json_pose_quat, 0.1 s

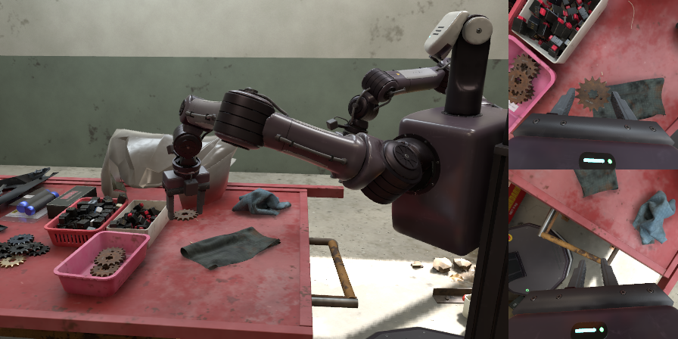R 404 -31 164, 14 26 -96, 98 -16 10, 28. L 559 394 118, 22 -5 -98, -21 -98 1, 68. Camera -409 958 587, 73 -61 -30, -64 -77 0
{"right": {"position": [0.404, -0.031, 0.164], "rotation": [0.051, -0.750, -0.645, -0.139], "gripper": 0.028}, "left": {"position": [0.559, 0.394, 0.118], "rotation": [0.015, 0.988, -0.105, 0.111], "gripper": 0.068}}

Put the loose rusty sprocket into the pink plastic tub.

{"left": {"position": [0.568, 0.443, 0.116], "rotation": [0.006, 0.993, -0.032, 0.113], "gripper": 0.045}}
